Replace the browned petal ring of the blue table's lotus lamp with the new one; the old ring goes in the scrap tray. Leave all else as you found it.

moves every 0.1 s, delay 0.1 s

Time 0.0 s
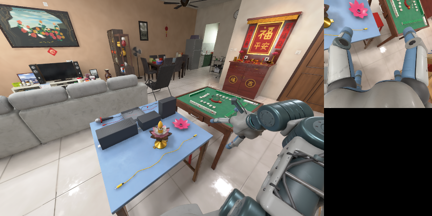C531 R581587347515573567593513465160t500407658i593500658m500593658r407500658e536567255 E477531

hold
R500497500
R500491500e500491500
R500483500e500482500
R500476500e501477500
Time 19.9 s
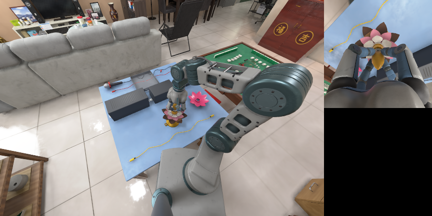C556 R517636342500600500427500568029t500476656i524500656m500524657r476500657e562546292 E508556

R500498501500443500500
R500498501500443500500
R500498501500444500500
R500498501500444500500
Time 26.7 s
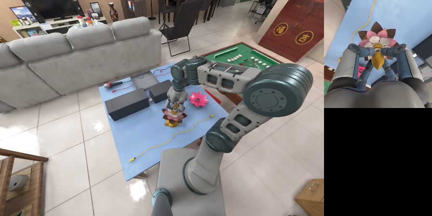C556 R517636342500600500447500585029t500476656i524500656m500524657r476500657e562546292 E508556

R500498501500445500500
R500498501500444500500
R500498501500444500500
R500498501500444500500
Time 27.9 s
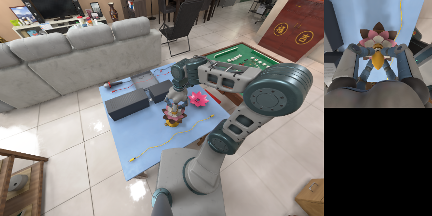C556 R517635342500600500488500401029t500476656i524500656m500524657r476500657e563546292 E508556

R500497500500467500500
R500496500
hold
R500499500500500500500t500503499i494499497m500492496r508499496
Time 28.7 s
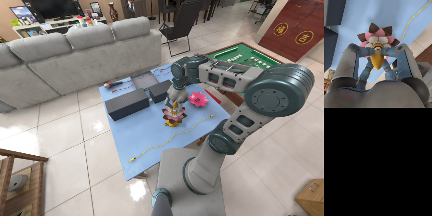C556 R517633342500600500527500404030t500476656i524500656m500524656r475500656e563546292 E508556

R503478501500516500500
R519478504500519500500i493499497r509499496
R536484509500519500500t500505498i491499496m499489496r511499495
R548491512500520500500t500504499i493499497m499491497r509499496
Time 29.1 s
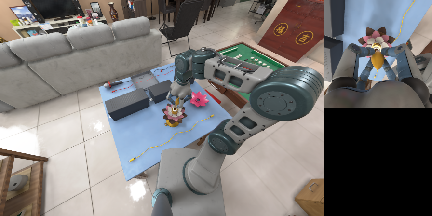C556 R522626344500600500505500400030t500476656i524500656m500524656r475500657e566546289 E508556

R552497513500520500500i494499498m499492497r508499497
R552504514500520500500i494499498r508499497
R552509514500520499500i494499497r509499496e511500499
R548519513500519499500t500504498i493499497m499491496r509499496
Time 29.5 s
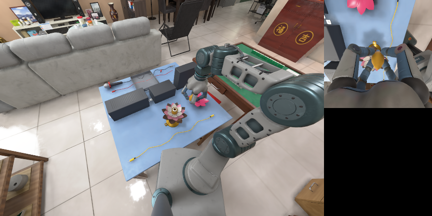C556 R544625350499600500475500403030t500476657i524500656m500524657r475500657e571546285 E508556

R543530511500519500500
R534540509500520500500t500505498i492499497m499490496r510499496
R526547507501520499500t500506498i491499496m499489495r512499495
R518551504501520499500t500507497i489499495m499487494r513499494
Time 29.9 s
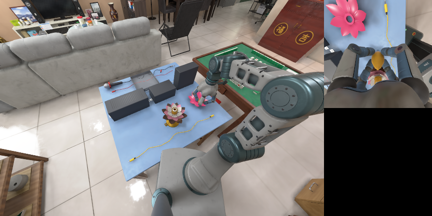C556 R561639355499600499448499415030t500476656i524500656m500524657r475500657e574547289 E508556

R512553503501520499500i489499495r513499494
R507554502500519500500i489499496r513499494
R504553501501519500500i490499495r513499494
R501543500501519500500i490499495r513499494
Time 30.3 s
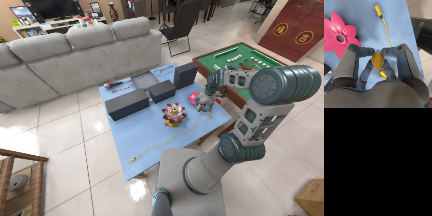C556 R566662356500600499426499433029t500476656i524500656m500524656r476500657e574550300 E508556

R499532500501516499500i490499495r513499494
R499521500501510499500i490499496m499488495r513499494
R499512500
R499505499t500505498i492499497m499490496r511499495
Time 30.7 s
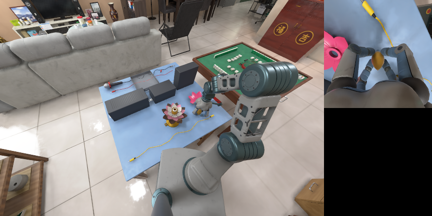C556 R566675356500600500414500449029t500476656i524500656m500524656r476500657e572554310 E508556

Rt500503499i494499498m499492497r508499497
Ri493499497r509499496
R500501500t500505498i492499497m499490496r511499496
Rt500504498i493499497m499492496r509499496
Rt500501499i498500499m500497499r503500499
Rt500499500i501500500m500501500r499500500
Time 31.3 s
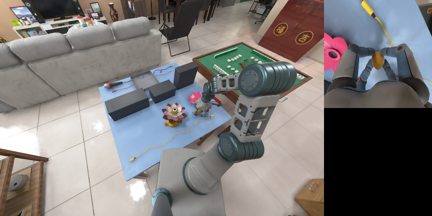C556 R566675356500600501414501449030t500475656i524500656m500525656r475500657e572554310 E508556

Rt500497500i503500500m500503500r497500500
Rt500495500i505500500m500505500r495500500
Rt500488501i512500501m500512500r488500500
Rt500490501i510500501r490500500
Rt500494501i507500501m500507501r493500501
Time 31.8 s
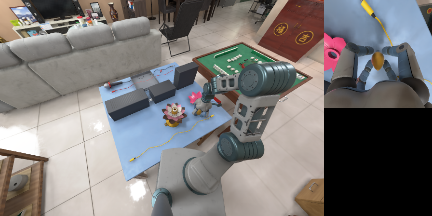C556 R566675356500600500414501449042t500469656i530500656m500530657r470500657e572554310 E508556

R500499500500501500500
R500492500500506500500
R500484500500513500500
R499476500500518500500
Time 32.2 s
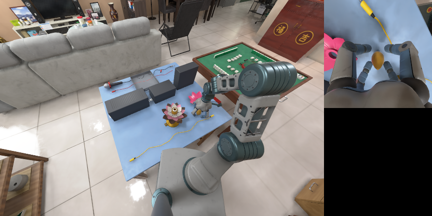C556 R566674356500600500412500452055t500463657i537500657m500537657r463500658e572554309 E508556

R499472500500519501500
R500469500500520501500
R501467500499520500500
R499467500499520500500
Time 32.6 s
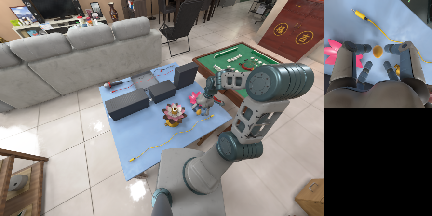C556 R566663356500600501403500478055t500463657i537500657m500537658r463500658e573550302 E508556

R497468500499519500500
R495468499500519500500
R492469498500519500500
R488471497499519500500
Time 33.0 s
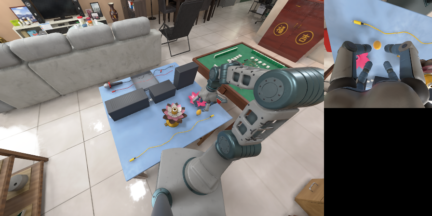C556 R565648356500600500400500507055t500463657i537500657m500537658r463500658e573547293 E508556

R484473496499520500500
R479476495500520500500
R476480494500519500500
R473485493499519500500
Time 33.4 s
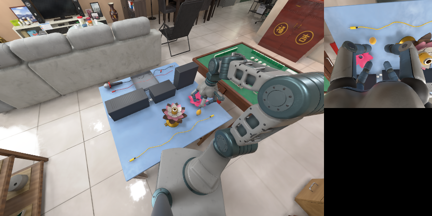C556 R558637354500600501407500536055t500463657i537500657m500537658r463500658e571546287 E508556

R471489493499519501500
R469493492500520501500
R469495491500520500500e498501500
R468498491499519500500
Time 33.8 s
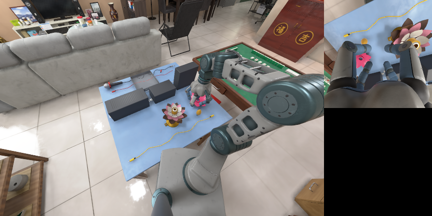C556 R546631351500600500421500561055t500463657i537500657m500537658r463500658e569546285 E508556

R469500492500519501500
R468500492500520501500
R468500491500520500500
R468501492500519500500
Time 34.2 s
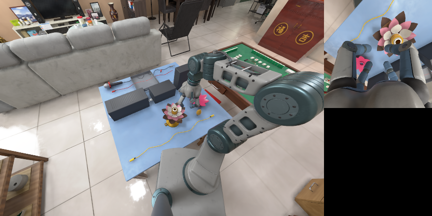C556 R533631347500600500441500581055t500463657i537500657m500537658r463500658e567546286 E508556

R469504492500519501500
R474512493500520501500
R480519494499520501500
R488521497500517500500
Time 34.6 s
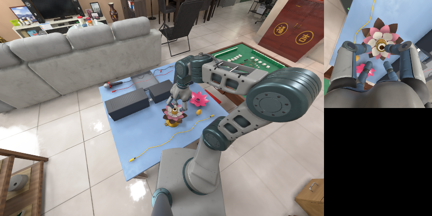C556 R520633343500600500467500594055t500463657i537500657m500537658r463500658e563546289 E508556

R496520499500515500500
R500517500500514501500
R501514500500514501500
R501510500500514500500
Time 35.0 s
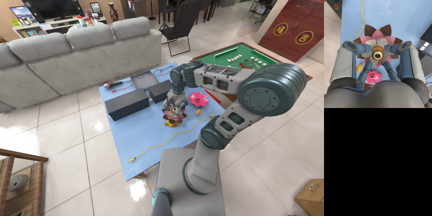C556 R517641342500600500491500600055t500463657i537500657m500537658r463500658e559546292 E508556

R500506500500513500500
R500503500500508500500
R501501500
hold
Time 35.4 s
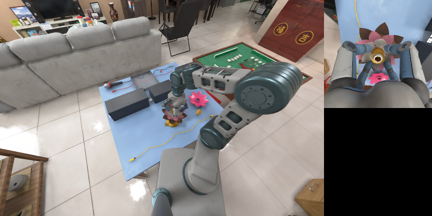C556 R517645342500600500508500600055t500463657i537500657m500537658r463500658e558546293 E508556

hold
Rt500505500i495500500m500494500r507500500
Rt500511500i489500500m500488500r513500500
Rt500511500i489500500m500488500r513500500
Rt500512500i489500500m500488500r512500500
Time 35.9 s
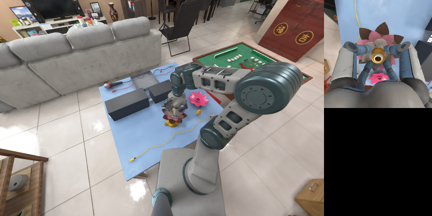C556 R517645342500600500508500600045t500468657i533500657m500532658r468500658e558546293 E508556

Rt500502500i499500500m500499499r501500499
Rt500506497i490500496m500489495r512500495
Rt500513493i479500489m500478488r522500488
Rt500515492i476500487m500474487r526500486
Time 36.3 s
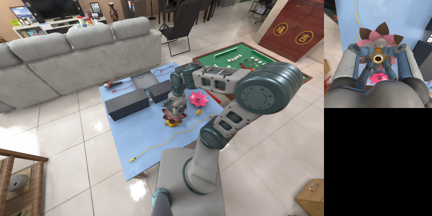C556 R517645342500600500508500600035t500474658i527500658m500527658r473500658e558546293 E508556

R500500500500497500500i477500488r525500487
R500499500500479500500t500511495i481500491m500480491r520500490
R500499500500458500500
R500499500500448500500t500512494i480500490m500479489r522500489
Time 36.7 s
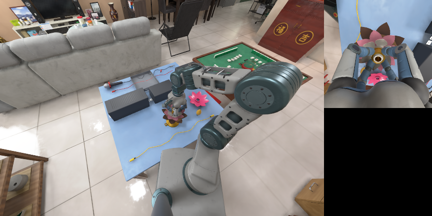C556 R517645342500600500496500600033t500475657i526500657m500526657r475500657e558546293 E508556

R500499500500447500500t500514493i477500488m500476488r524500487
R500499500500447500500t500516492i475500486m500473486r527500485
R499499500500447500500t500517492i473500485m500472485r528500484
R499499500500447500500i474500486
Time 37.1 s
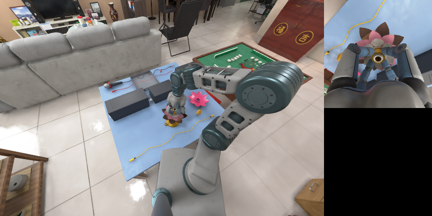C556 R517645342500600500428500569032t500475656i526500657m500526657r475500657e559546294 E508556

R500499500500447500500
R500499500500447500500
R500499500500447500500
R500499500500447500500
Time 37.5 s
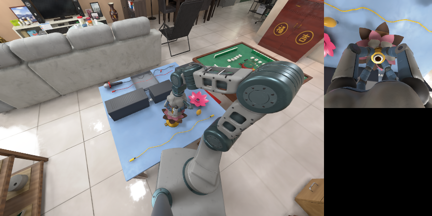C556 R517645342500600500400500498032t500475656i526500657m500526657r475500657e559546294 E508556

R500499499500447500500
R500499499500447499500
R500499499500446499500
R500499499500446500500
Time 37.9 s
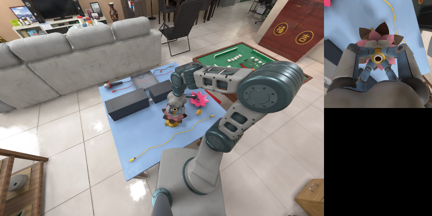C556 R517645342500600500431500428032t500475656i526500657m500526657r475500657e560546294 E508556

R500498499500447500500
R500498499500447500500
R500499500500451500500
R500499500500469500500
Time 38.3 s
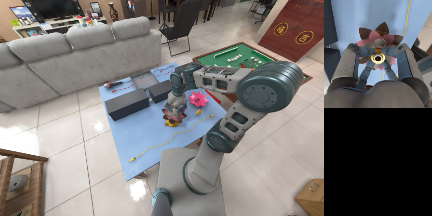C556 R517645342500600500502500400032t500475656i526500657m500526657r475500657e560546294 E508556

R500499500501488500500
hold
Rt500514494i477500488m500476488r525500487
Rt500511496i481500491m500481491r520500490
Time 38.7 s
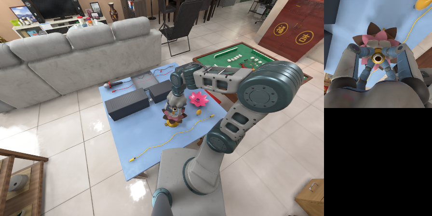C556 R517645342500600500530500405032t500475656i526500657m500526657r475500657e560546295 E508556

hold
R500498500
Rt500511495
Rt500512494i480500490m500479490r522500489
Rt500514493i477500488m500476488r524500487
Rt500516492i474500486m500474486r527500485
Ri473500485m500472485r528500484
R500498500500499500500t500508497i486500494m500485494r515500494
R501498500500497500500t500499500i501500500m500501500r499500500
R501498500500497500500t500498500i502500500m500502500r498500500
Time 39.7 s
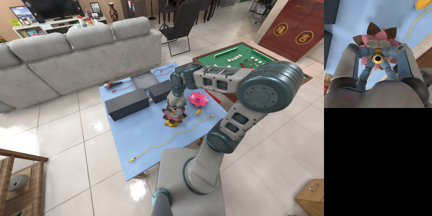C556 R517645342500600500530500405032t500475656i526500657m500526657r475500657e560546295 E508556

Rt500496500i504500500m500504500r496500500
R500499500500512500500t500493500i507500500m500507500r492500500
R500500500500534500500t500493500r492500499
R500501500500551500500t500496501r495500500
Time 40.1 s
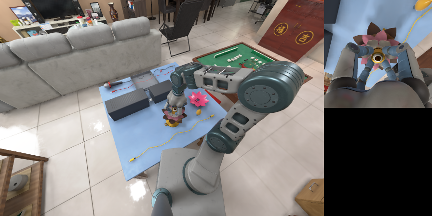C556 R517644342500600500526500404042t500470657i531500657m500531658r470500658e560546294 E508556

R500500500500556500500
R500500499500556500500
R500500499500557500500
R500500500500557500500t500499500
